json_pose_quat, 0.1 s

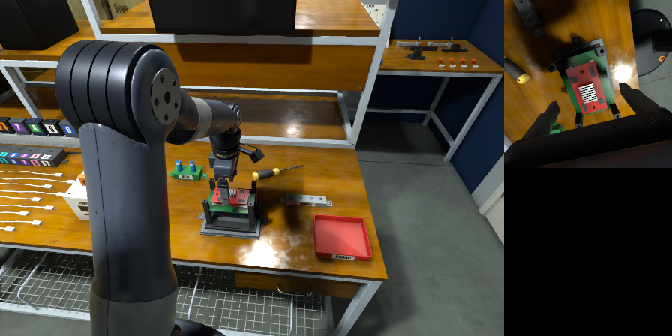R 501 -45 153, -1 1 -100, -100 -1 1, 106. Base. Camera -9 -187 710, 72 11 -68, 13 -99 -3
{"arm": {"position": [0.501, -0.045, 0.153], "rotation": [0.000, 0.709, -0.705, -0.008], "gripper": 0.106}, "base": [0.000, 0.000, 0.000]}

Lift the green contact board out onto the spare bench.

{"arm": {"position": [0.501, -0.045, 0.125]}}
